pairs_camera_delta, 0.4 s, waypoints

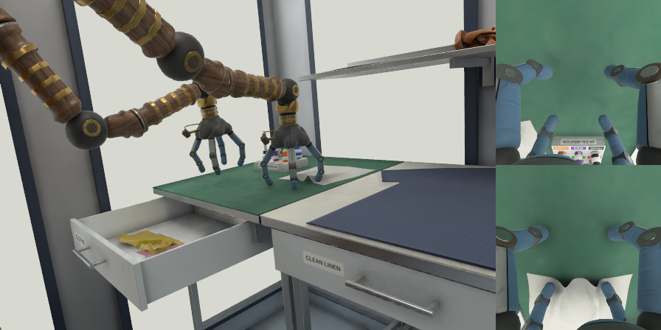R 149 45 1196, 10 98 17, 10 -18 98, 134, tips 0 -77 179, 76 0 179, 1 77 179, -78 0 179. L -97 0 1317, 19 95 24, -98 16 13, 119, tips 0 69 179, 69 0 179, 0 -69 179, -69 0 179. Base. Camera 1083, -11 -98 -17

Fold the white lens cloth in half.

R: position x=-4 y=+3 z=-2 rotation rx=+0.2 ry=+0.0 rz=-0.2 grip=+1 thumb thumb_x=+0 thumb_y=+1 thumb_z=+0 index index_x=+0 index_y=+0 index_z=+0 middle middle_x=-2 middle_y=+1 middle_z=+1 ring ring_x=+4 ring_y=+2 ring_z=+0 | L: position x=+0 y=+0 z=+0 rotation rx=+0.3 ry=+0.0 rz=+0.0 grip=+1 thumb thumb_x=+0 thumb_y=+0 thumb_z=+0 index index_x=+0 index_y=+0 index_z=+0 middle middle_x=+0 middle_y=+0 middle_z=+0 ring ring_x=+0 ring_y=+0 ring_z=+0 | base forward=+0 left=+0 turn_left=+0.0
